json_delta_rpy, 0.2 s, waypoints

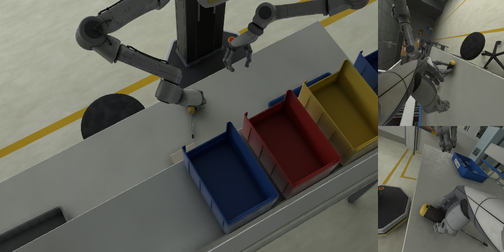R 408 -350 19, -20 3 -98, 44 90 -6, 30, tips 14 25 135, 25 73 136, 6 70 135, -12 66 132. L 411 -135 137, 52 -24 -82, 26 96 -11, 51, tips 13 -17 134, 25 -85 135, 7 -85 135, -11 -85 131. Camera 1202 -792 1878, -35 19 -92, 49 87 -1

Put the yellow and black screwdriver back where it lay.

{"right": {"position": {"x": 0.0, "y": -0.6, "z": -1.0}, "rotation": {"roll": -0.1, "pitch": 0.1, "yaw": 0.0}, "grip": 0.11, "thumb": {"thumb_x": 3.6, "thumb_y": 30.0, "thumb_z": -9.1}, "index": {"index_x": -1.5, "index_y": -16.0, "index_z": -4.6}, "middle": {"middle_x": 0.0, "middle_y": -6.4, "middle_z": -2.5}, "ring": {"ring_x": 0.0, "ring_y": -2.3, "ring_z": -1.0}}, "left": {"position": {"x": 0.0, "y": -0.2, "z": 0.0}, "thumb": {"thumb_x": -0.1, "thumb_y": -0.2, "thumb_z": 0.0}, "index": {"index_x": 0.0, "index_y": -0.1, "index_z": 0.0}, "middle": {"middle_x": 0.0, "middle_y": -0.2, "middle_z": 0.6}, "ring": {"ring_x": 0.0, "ring_y": -0.1, "ring_z": 0.0}}}
